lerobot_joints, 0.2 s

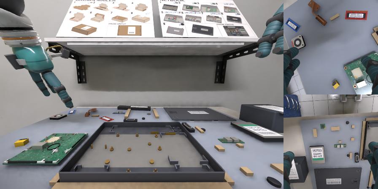R joints 138 102 -84 129 120 -98 -32, 355 -292 1031, 1 0 -100, 1 100 0, 126, tips 0 -75 146, 12 74 147, -12 74 147. L joints 123 95 -92 132 -103 68 -53, 491 270 927, 45 0 -89, -47 -85 -23, 112, tips 0 64 148, 12 -64 148, -12 -64 148. Torso joints 389. Base. Head 0 8. Camera 189 0 974, 99 0 -14, 0 -100 0
{"right_j1.pos": 138.4, "right_j2.pos": 102.4, "right_j3.pos": -83.8, "right_j4.pos": 128.8, "right_j5.pos": 119.7, "right_j6.pos": -98.4, "right_j7.pos": -32.1, "right_grip.pos": 100, "right_thumb_x.pos": 0.0, "right_thumb_y.pos": -74.9, "right_thumb_z.pos": 145.6, "right_index_x.pos": 11.5, "right_index_y.pos": 73.7, "right_index_z.pos": 146.7, "right_middle_x.pos": -11.5, "right_middle_y.pos": 73.7, "right_middle_z.pos": 146.7, "left_j1.pos": 122.6, "left_j2.pos": 95.2, "left_j3.pos": -92.1, "left_j4.pos": 132.2, "left_j5.pos": -102.6, "left_j6.pos": 67.6, "left_j7.pos": -53.5, "left_grip.pos": 89, "left_thumb_x.pos": 0.0, "left_thumb_y.pos": 64.4, "left_thumb_z.pos": 147.6, "left_index_x.pos": 11.5, "left_index_y.pos": -64.4, "left_index_z.pos": 148.2, "left_middle_x.pos": -11.5, "left_middle_y.pos": -64.4, "left_middle_z.pos": 148.2, "t1.pos": 388.9, "forward.pos": 0.0, "left.pos": 0.0, "turn_left.pos": 0.0, "pan.pos": -0.1, "tilt.pos": 7.9}

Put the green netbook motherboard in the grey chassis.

{"right_j1.pos": 138.3, "right_j2.pos": 102.4, "right_j3.pos": -83.8, "right_j4.pos": 128.8, "right_j5.pos": 119.7, "right_j6.pos": -98.4, "right_j7.pos": -32.2, "right_grip.pos": 100, "right_thumb_x.pos": 0.0, "right_thumb_y.pos": -74.9, "right_thumb_z.pos": 145.6, "right_index_x.pos": 11.5, "right_index_y.pos": 73.6, "right_index_z.pos": 146.8, "right_middle_x.pos": -11.5, "right_middle_y.pos": 73.6, "right_middle_z.pos": 146.7, "left_j1.pos": 121.1, "left_j2.pos": 91.5, "left_j3.pos": -92.8, "left_j4.pos": 131.6, "left_j5.pos": -96.0, "left_j6.pos": 70.4, "left_j7.pos": -74.3, "left_grip.pos": 90, "left_thumb_x.pos": 0.0, "left_thumb_y.pos": 69.4, "left_thumb_z.pos": 145.6, "left_index_x.pos": 11.5, "left_index_y.pos": -68.4, "left_index_z.pos": 147.2, "left_middle_x.pos": -11.5, "left_middle_y.pos": -68.4, "left_middle_z.pos": 147.2, "t1.pos": 388.9, "forward.pos": 0.0, "left.pos": 0.0, "turn_left.pos": 0.0, "pan.pos": -0.1, "tilt.pos": 8.0}
